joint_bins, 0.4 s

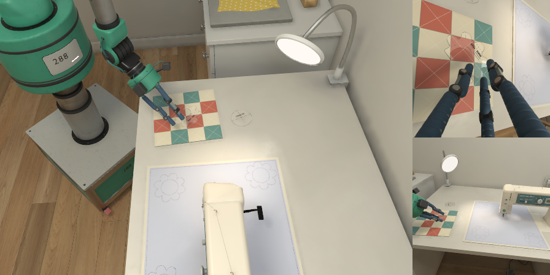R joints -10 19 47 113 1 -41 89, 632 108 60, 66 11 -74, 73 14 67, 33. Torso joints 167. Camera 1226 -342 951, -42 41 -81, 74 67 -5

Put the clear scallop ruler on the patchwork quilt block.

122 134 138 127 124 111 127 60 128
